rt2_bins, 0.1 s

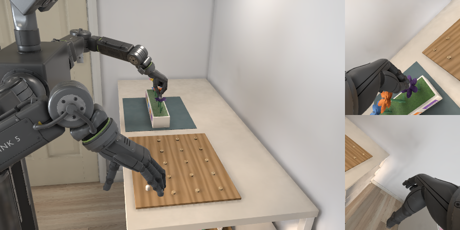R 357 -442 286, 0 0 -100, 100 0 0, 81, tips 13 -10 103, 18 89 104, 3 90 105, -11 90 102, -24 88 86. L 451 381 153, 2 0 -100, -100 -9 -2, 0, tips 13 -33 105, 20 -39 105, 5 -37 102, -9 -36 48, -18 -34 44. Base. Camera 376 -924 661, 9 90 -42, 100 -8 4

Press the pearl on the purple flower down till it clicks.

0 128 128 128 128 128 128 0 128 128 128 128 128 128 128 128 128 128 128 128 128 128 128 128 128 129 128 128 128 255 128 128 128 128 128 128 128 128 128 128 128 128 128 128 128 128 128 128
